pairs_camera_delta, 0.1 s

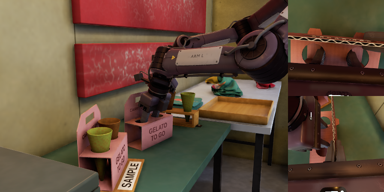R 22 29 972, -46 80 -38, -77 -14 63, 1. L 13 99 931, -25 89 39, 64 -15 75, 44. Base. Camera 334, -1 -98 -19

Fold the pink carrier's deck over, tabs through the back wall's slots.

R: position x=+7 y=+4 z=-6 rotation rx=-1.0 ry=-1.2 rz=-1.5 grip=-1 | L: position x=+1 y=+4 z=-1 rotation rx=+0.6 ry=-1.2 rz=-0.3 grip=-5
